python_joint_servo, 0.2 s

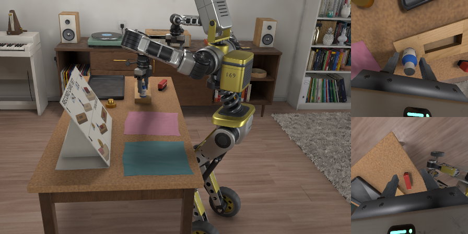R joints 122 58 -109 107 -72 93 -57, 410 -270 189, 0 0 -100, -97 -23 0, 61. L joints 113 28 -119 108 -75 68 -105, 407 98 74, 1 0 -100, 6 -100 0, 54. Torso joints 335. Base. Camera -498 1539 691, 40 -82 -42, -89 -46 5
right.servo_j([2.129, 1.016, -1.906, 1.871, -1.255, 1.632, -0.987])
right.gripper.move(0.061)
left.servo_j([1.975, 0.488, -2.075, 1.884, -1.313, 1.187, -1.827])
left.gripper.move(0.054)
torso.move(0.335)
base.move(0.000, 0.000, 0.000)

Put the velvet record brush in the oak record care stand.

right.servo_j([2.108, 0.990, -1.906, 1.884, -1.261, 1.603, -0.947])
left.servo_j([1.999, 0.497, -2.055, 1.885, -1.285, 1.216, -1.838])
